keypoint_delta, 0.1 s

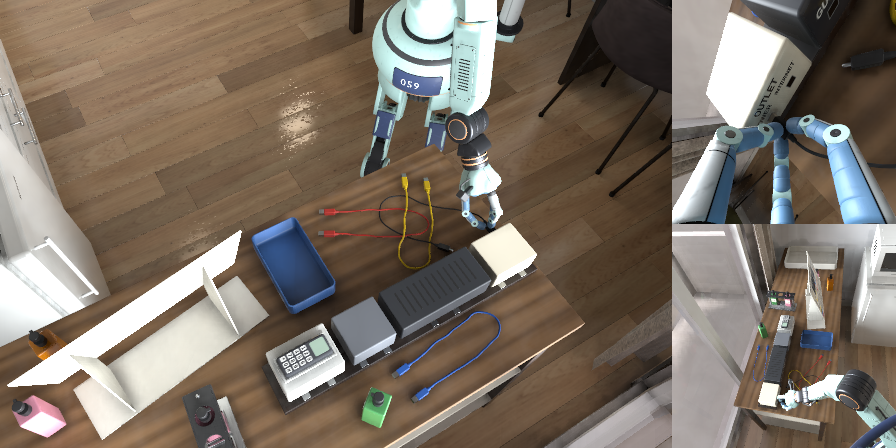R 366 1137 682, 29 77 -56, -37 63 68, 9, tips 0 -10 143, 14 4 145, -14 4 145. Base. Camera 1190, 0 86 51, 100 0 0

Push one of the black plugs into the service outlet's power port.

R500498497497506507504494494t500500500i491498496m509498496 B500500500
